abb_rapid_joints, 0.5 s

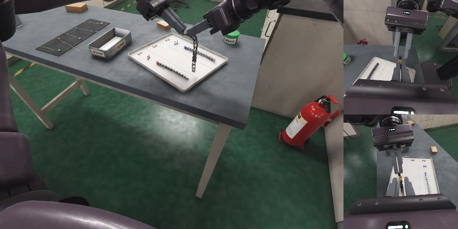R joints 97 1 -63 51 -68 13 -115, 612 183 980, 14 78 -61, 98 -17 0, 19. L joints -55 138 38 60 19 86 -79, 615 227 977, -8 -83 -56, -100 9 0, 3. Torso joints 501. Camera 127 35 1208, 59 27 -76, 41 -91 0
T_ROB_R: MoveAbsJ [96.6,1.3,-63.3,51.2,-68.4,13.0,-115.3], vmax, fine, tool0;
T_ROB_R: g_MoveTo 19.4;
T_ROB_L: MoveAbsJ [-55.5,137.7,38.2,60.2,19.2,86.2,-78.9], vmax, fine, tool0;
T_ROB_L: g_MoveTo 2.5;
Set_torso [500.8];

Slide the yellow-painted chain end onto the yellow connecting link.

T_ROB_R: MoveAbsJ [96.6,13.2,-61.6,63.9,-72.1,15.8,-112.0], vmax, fine, tool0;
T_ROB_R: g_MoveTo 40.4;
T_ROB_L: MoveAbsJ [-57.1,136.9,35.7,58.7,18.5,79.7,-78.6], vmax, fine, tool0;
T_ROB_L: g_MoveTo 0.0;
